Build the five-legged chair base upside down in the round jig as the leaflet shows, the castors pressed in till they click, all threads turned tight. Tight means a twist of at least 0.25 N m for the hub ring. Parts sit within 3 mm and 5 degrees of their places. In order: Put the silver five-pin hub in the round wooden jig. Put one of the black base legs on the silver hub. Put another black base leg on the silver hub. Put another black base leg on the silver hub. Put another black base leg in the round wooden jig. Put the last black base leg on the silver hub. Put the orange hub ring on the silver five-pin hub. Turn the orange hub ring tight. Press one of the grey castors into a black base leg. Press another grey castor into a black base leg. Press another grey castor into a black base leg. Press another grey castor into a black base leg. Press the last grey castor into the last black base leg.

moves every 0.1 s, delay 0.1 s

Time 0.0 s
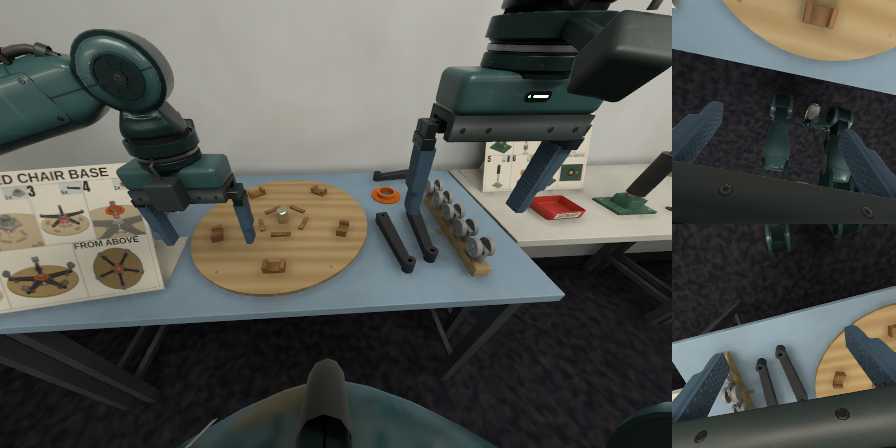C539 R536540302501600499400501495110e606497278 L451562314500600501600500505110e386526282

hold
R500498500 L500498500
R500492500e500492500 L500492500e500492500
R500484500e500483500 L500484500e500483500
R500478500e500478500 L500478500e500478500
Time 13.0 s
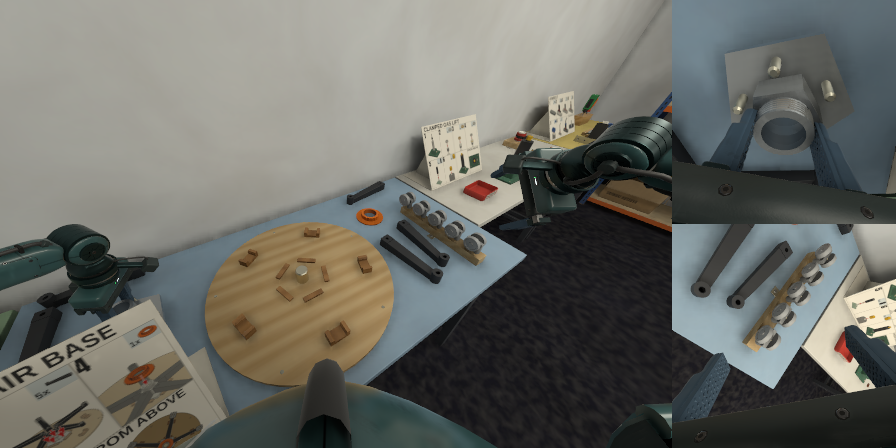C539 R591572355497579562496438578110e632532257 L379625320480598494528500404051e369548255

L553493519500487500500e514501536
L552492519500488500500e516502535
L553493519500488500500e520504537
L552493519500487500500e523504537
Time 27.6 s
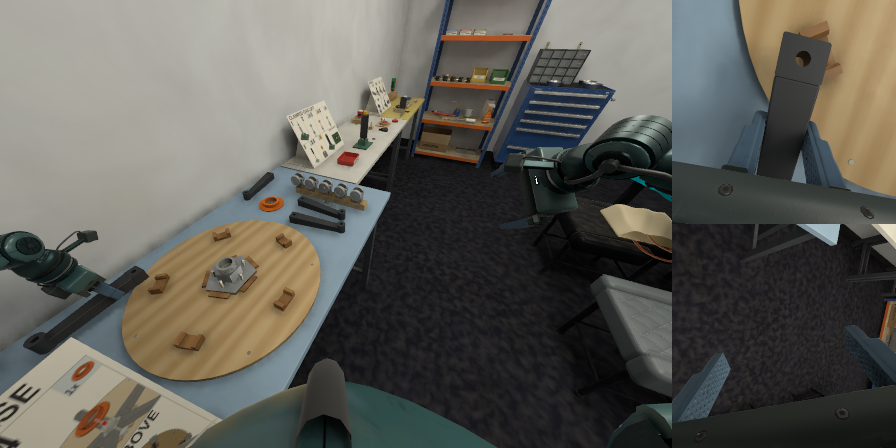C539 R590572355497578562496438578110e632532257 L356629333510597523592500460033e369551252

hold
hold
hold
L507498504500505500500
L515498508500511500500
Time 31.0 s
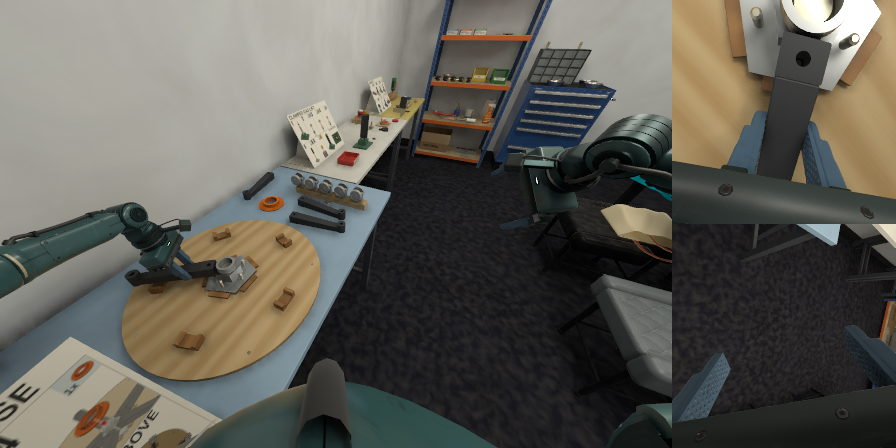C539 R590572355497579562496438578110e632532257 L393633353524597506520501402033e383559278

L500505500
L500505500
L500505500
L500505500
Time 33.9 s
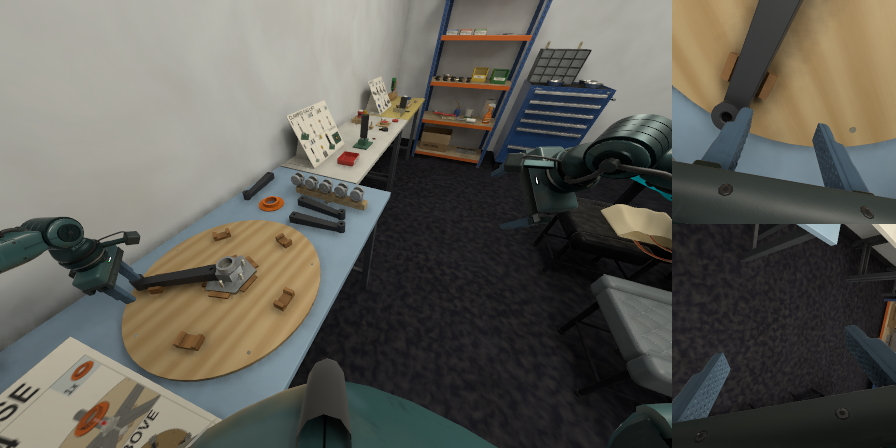C539 R590572355497579562496438578110e632532257 L366627332503599511545508411058e369551255

L456503467498487508500
L458503468498487508500
L458503467498487508500
L457502466498487508500
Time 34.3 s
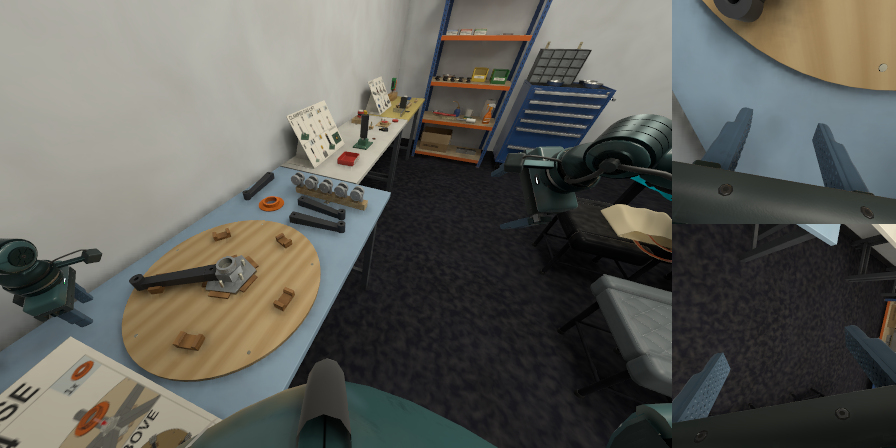C539 R590572355497579562496438578110e632532257 L347628318489599508561513422058e367548244

L457502466497487508500
L457503466496486508500
L458503466496486508500
L458502465496486507500
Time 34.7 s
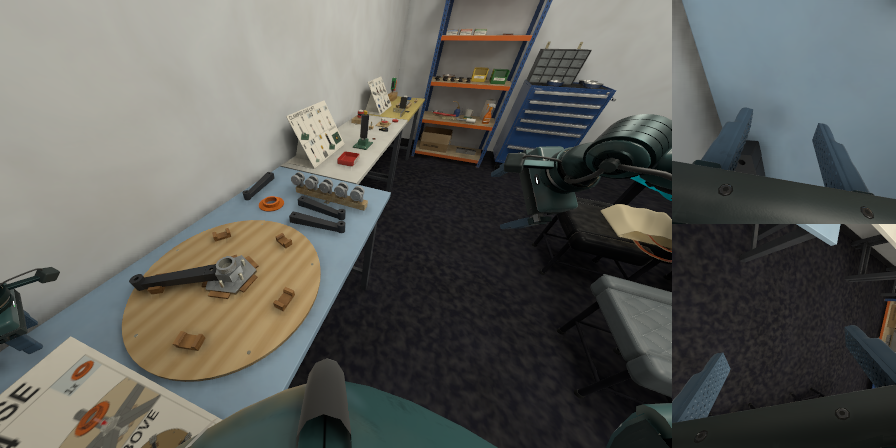C539 R590572355497578562497438578110e632532257 L326629301475597499575519437058e366546238

L458502465496486507500
L459502467496487507500
L462502468495488507500
L467502472496489506500
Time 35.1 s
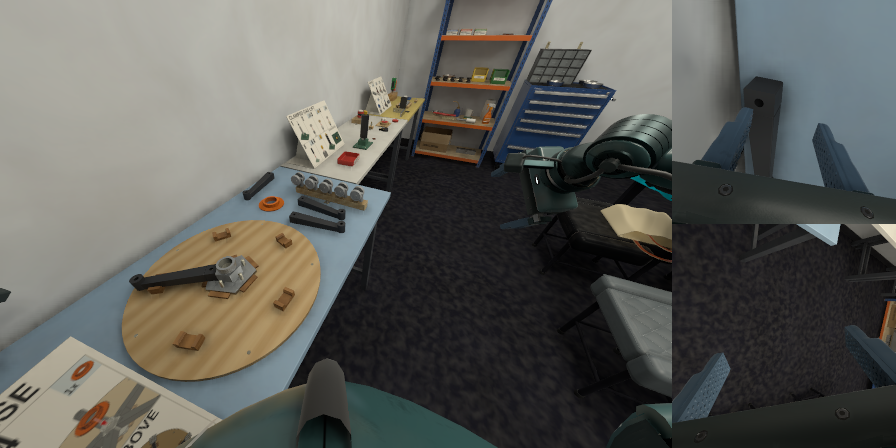C539 R590572355497578562496438578110e632532257 L308630286467594487584523452058e366547238

L475501479497491504500
L483500486498494503500
L492500494
L497500498499499501500
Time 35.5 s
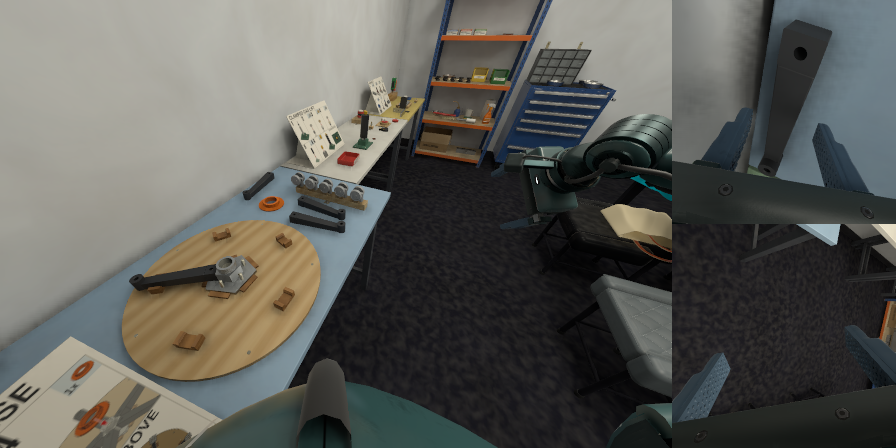C539 R591572355497579562496438578110e632532257 L299630277464591479588526461058e366549240

hold
hold
L501508501
L501516502500500499500
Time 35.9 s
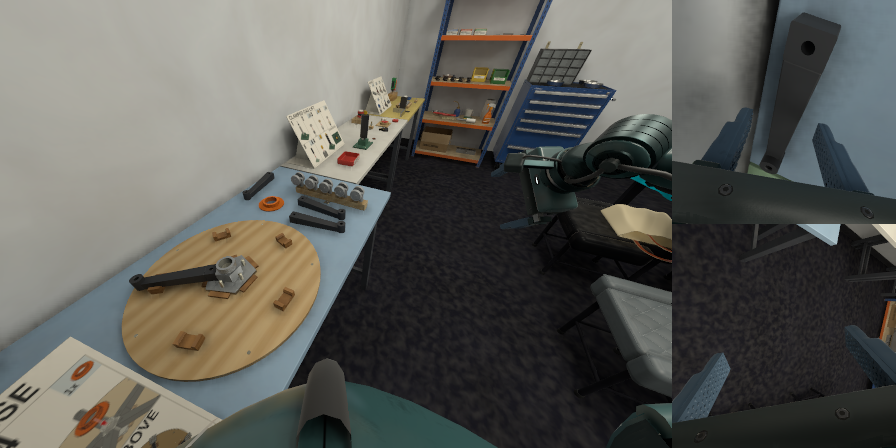C539 R590572355497579562496438578110e632532257 L298631277464591479588526461058e366549241

L500520502
L499518501
L500516500
L501513500
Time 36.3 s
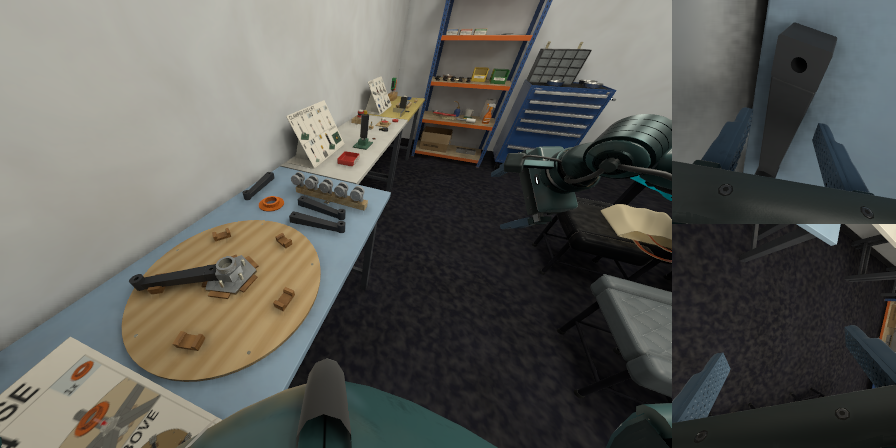C539 R590572355497579562496438578110e632532257 L298639278465591479589525461058e368555246

L500507500
hold
hold
L500499500500500500460
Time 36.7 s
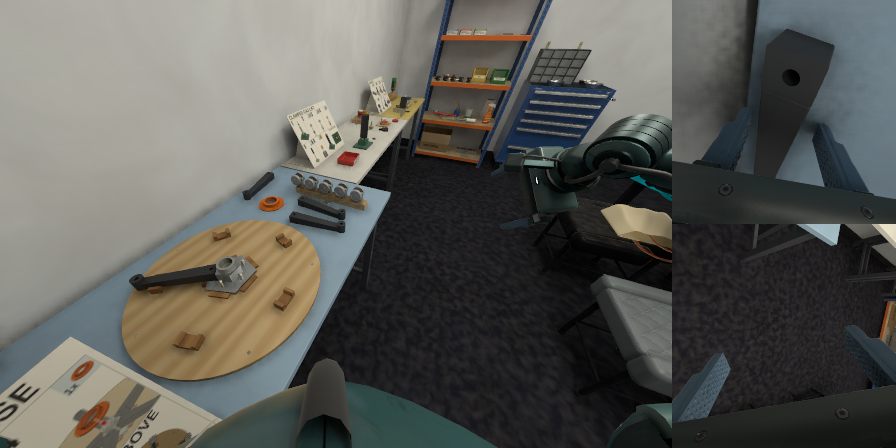C539 R590572355497578562496438578110e632532257 L298642278464591479589526461058e368556247

L500500500500500500460
L500500500500500500460
L500500500500500500460
L500500500500500500490
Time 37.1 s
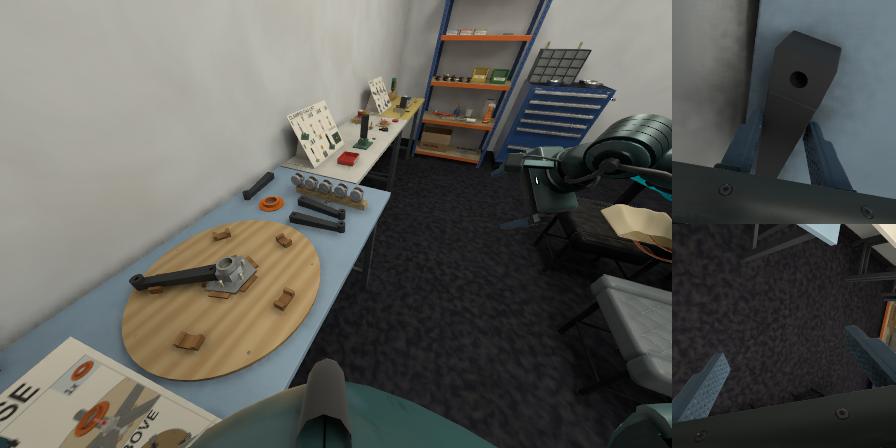C539 R590572355497578562497438578110e632532257 L298641278464591479589526461038e368556247

L500501500500500500490
L500501500500500500490
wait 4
L506486504
L513474509
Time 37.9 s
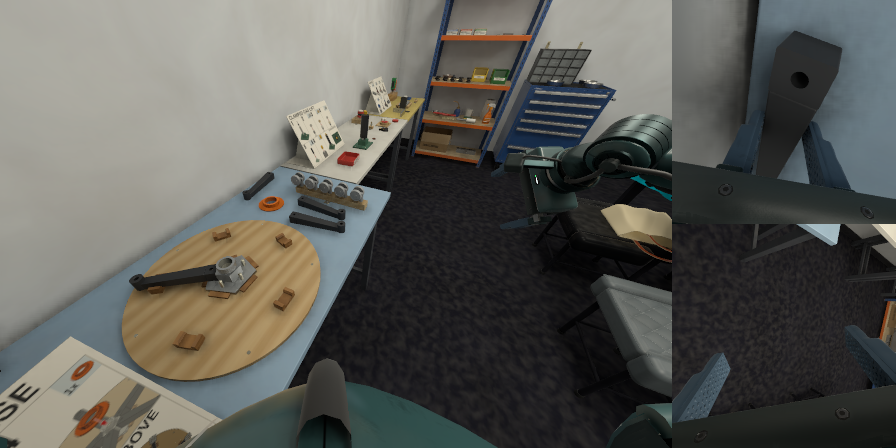C539 R591572355497579562496438578110e632532257 L300640279464591479588525461037e368554245

L524472517500501500500
L535479526
L541485531499502500500
L542488531499502499500
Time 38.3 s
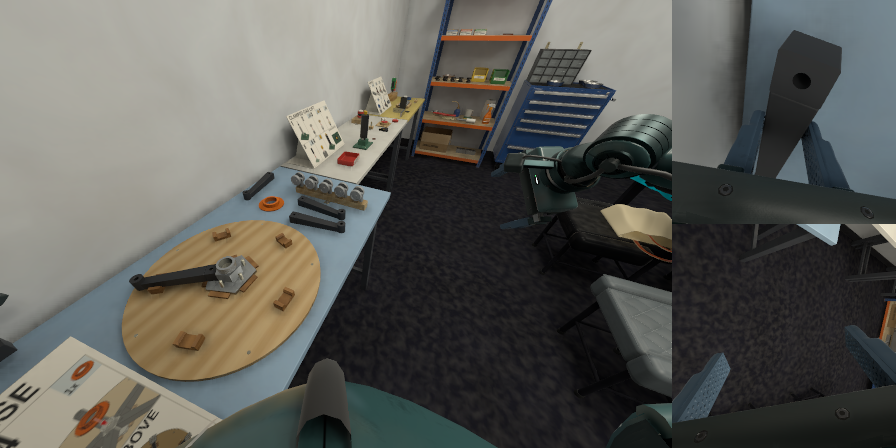C539 R591572355497579562496438578110e632532257 L313630289464591479588526459037e366549241

L542488532500502499500
L541488531
L542489532500502499500
L541489531
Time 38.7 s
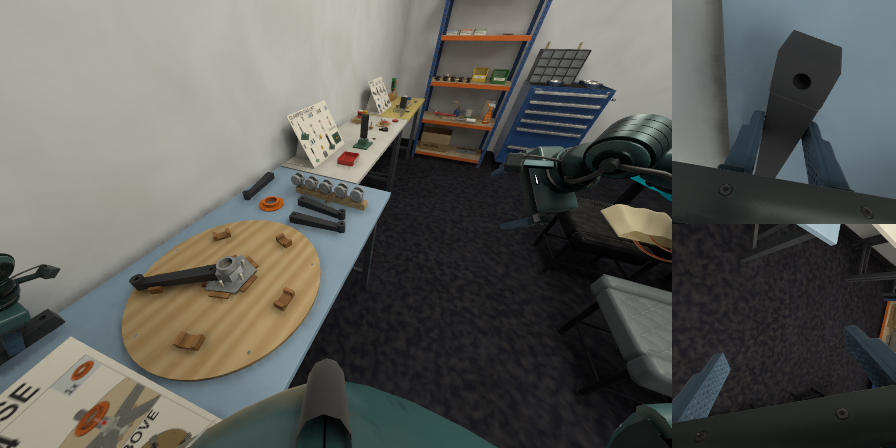C539 R590572355497579562496438578110e632532257 L331625303464591480587525457037e367549245

L542489531499502500500
L542489531499502500500e506503524
L543488532
L542488531500502499500
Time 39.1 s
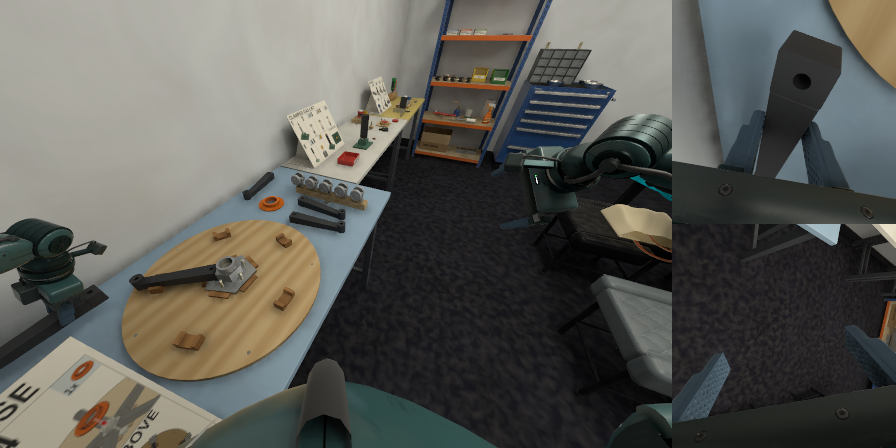C539 R591572355497579562496438578110e632532257 L347621315464591480586524455037e369551252

L542489531
L541489531499502500500
L539489529
L536490526500502500500
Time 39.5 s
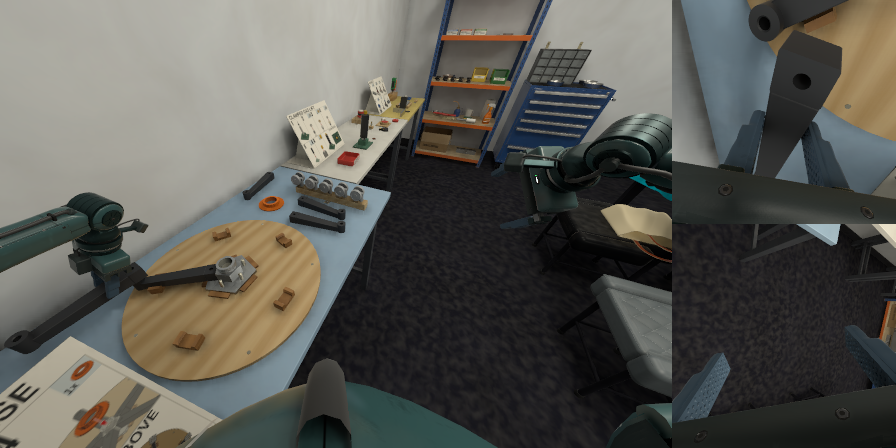C539 R591572355497579562496438578110e632532257 L367615330464591481585523453037e375553268

L526492519
L517495512
L508498506
hold
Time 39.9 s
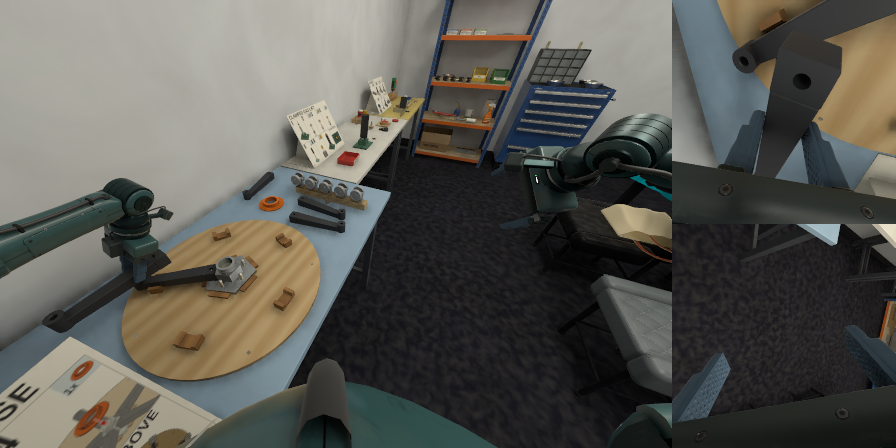C539 R590572355497579562496438578110e632532257 L375613336464592481584523452037e378554273

L500499500
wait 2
B502498502
B505495506
B509492511
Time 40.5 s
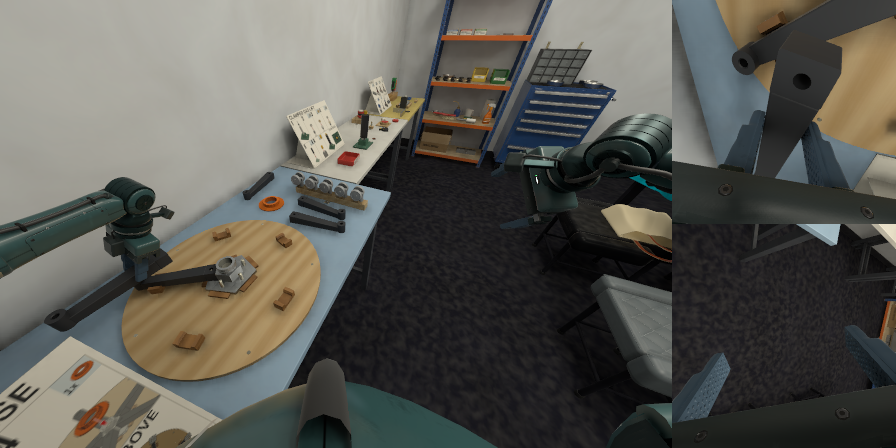C539 R591571355497578562496438578110e632532258 L376613336464592482584523452037e379554274

B512488516
B516484521
B519481525
B523479528
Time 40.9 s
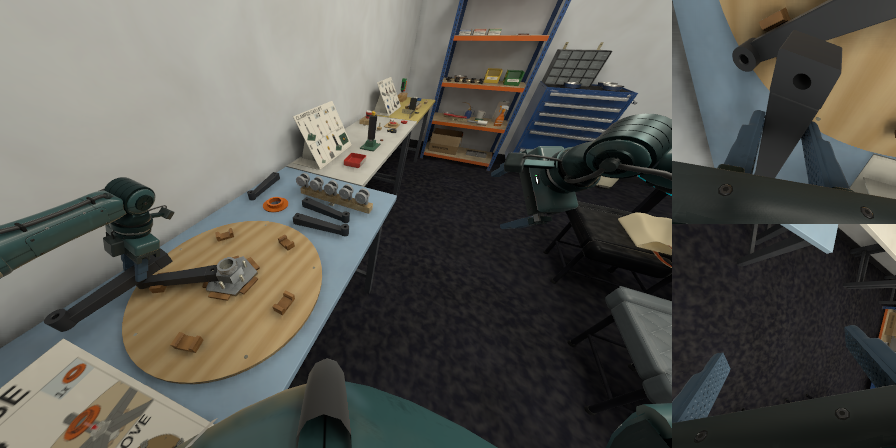C539 R591572355497578562496438578110e633532260 L375613336464592482584523452037e379554274

B525477531
B528474536
B531471539
B534469542
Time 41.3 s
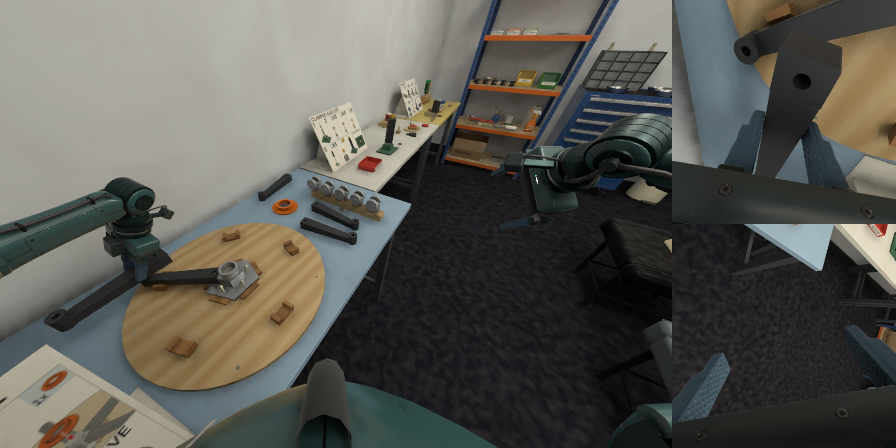C539 R591572355497578562496438578110e633532261 L375613336464592482584523452037e380554274

B535467544
B536466546
B538465547
B540465549
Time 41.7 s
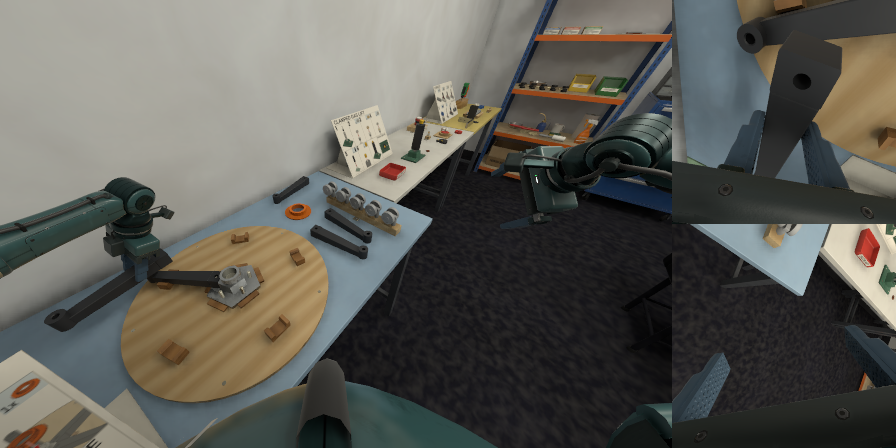C539 R590572355497579562496438578110e632532257 L375613336464592482584523452037e379554274

L500500501499500500500 B541464550
B540463550
B540463550
B540464550
